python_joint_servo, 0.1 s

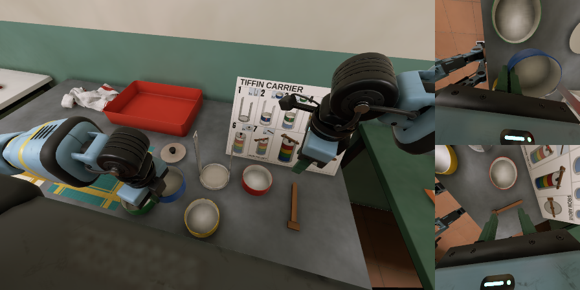R joints 118 36 -90 116 -89 89 5, 436 -120 228, 10 2 -99, 96 -25 10, 44. L joints 82 60 -75 142 -108 95 -20, 303 229 112, 1 1 -100, 98 -17 0, 3. Torso joints 453. Base. Head 14 50. Camera 160 19 564, 62 16 -77, 24 -97 0
right.servo_j([2.056, 0.623, -1.569, 2.024, -1.551, 1.555, 0.081])
right.gripper.move(0.044)
left.servo_j([1.424, 1.041, -1.307, 2.484, -1.877, 1.662, -0.351])
left.gripper.move(0.003)
torso.move(0.453)
base.move(0.000, 0.000, 0.000)
head.move(0.244, 0.873)

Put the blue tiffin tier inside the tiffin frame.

right.servo_j([2.038, 0.663, -1.569, 2.033, -1.542, 1.557, -0.108])
left.servo_j([1.423, 1.041, -1.307, 2.486, -1.880, 1.662, -0.350])
left.gripper.move(0.000)
head.move(0.243, 0.872)
